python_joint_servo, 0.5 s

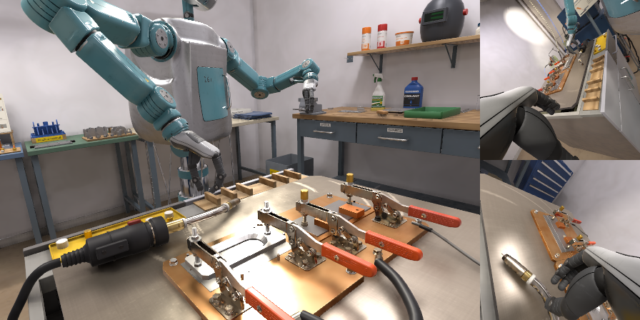R joints 2 101 -51 126 -3 -26 97, 317 -423 892, 1 -2 -100, 100 5 1, 21, tips 15 29 124, 24 65 125, 6 65 125. L joints 25 53 -11 102 97 -82 -55, 424 285 1004, 4 -17 -98, -24 96 -18, 96, tips 15 12 123, 21 -106 124, 4 -106 125. Torso joints 370. Base. Camera 670 -1003 1119, -40 88 -24, 92 40 -6
right.servo_j([0.041, 1.764, -0.894, 2.195, -0.060, -0.458, 1.693])
right.gripper.move(0.021)
right.move_thumb(0.015, 0.029, 0.124)
right.move_index(0.024, 0.065, 0.125)
right.move_middle(0.006, 0.065, 0.125)
left.servo_j([0.440, 0.919, -0.191, 1.780, 1.689, -1.429, -0.965])
left.gripper.move(0.096)
left.move_thumb(0.015, 0.012, 0.123)
left.move_index(0.021, -0.106, 0.124)
left.move_middle(0.004, -0.106, 0.125)
torso.move(0.370)
base.move(0.000, 0.000, 0.000)

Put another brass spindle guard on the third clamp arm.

right.servo_j([0.302, 1.754, -1.525, 2.106, -1.175, -0.378, 2.385])
right.move_thumb(0.014, 0.029, 0.124)
left.servo_j([0.441, 0.919, -0.191, 1.779, 1.688, -1.430, -0.965])
